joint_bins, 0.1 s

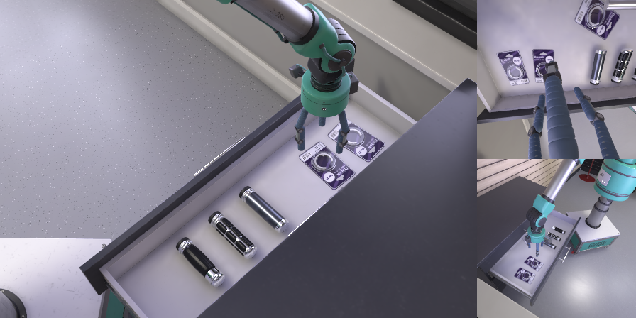R joints -26 63 33 46 0 38 32, 798 381 154, -1 -1 -100, -8 -100 1, 84. Torso joints 138. Camera 726 -460 1307, -8 56 -82, 100 5 -7

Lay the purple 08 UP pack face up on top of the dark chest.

127 141 122 118 128 131 129 168 128
